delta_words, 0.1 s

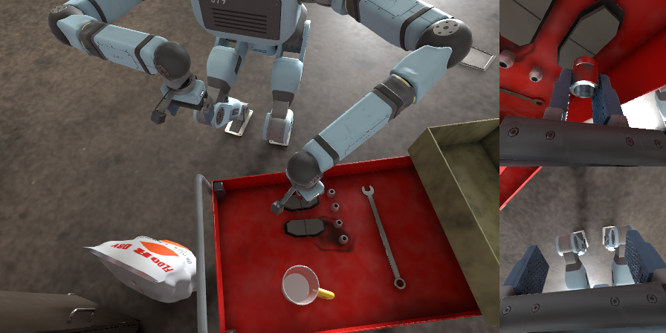R -186 576 470, 0 100 0, -95 0 30, 94. L 120 714 292, 15 98 10, -54 0 84, 28. Camera 1511, -4 89 46, 100 5 0

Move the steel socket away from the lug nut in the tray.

R right 0 L left 51 near 7 tipaway 0 close 28
